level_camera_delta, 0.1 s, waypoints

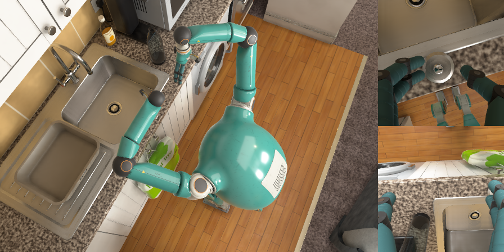R -64 1202 782, 0 100 0, -46 0 -89, 126, tips 0 -75 146, 12 74 147, -12 74 147. L -240 1331 645, -26 92 28, 73 0 68, 51, tips 0 37 146, 12 -31 147, -12 -31 147. Camera 2315, -4 93 38, 100 4 0

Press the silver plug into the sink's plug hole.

R500500500500500500500 L500501501500499499495t500496500i500501500m500501500
